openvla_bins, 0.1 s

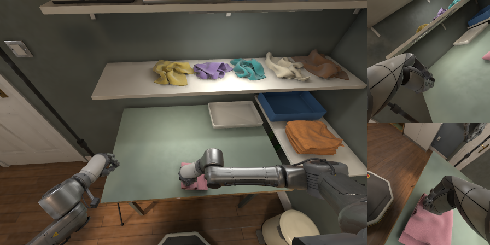R 26 295 780, 9 65 76, -100 3 9, 0, tips 18 46 134, 25 55 136, 6 52 135, -11 52 132. L -297 184 685, 12 28 95, -25 94 -24, 0, tips 18 -46 133, 25 -55 136, 6 -53 134, -12 -55 131. Base. Camera 1624, 0 -65 -76

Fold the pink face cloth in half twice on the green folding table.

136 129 126 128 128 128 0 128 128 128 128 128 128 128 128 128 128 128 128 128 128 128 128 128 128 1 128 128 128 128 128 128 128 128 128 128 128 128 128 128 128
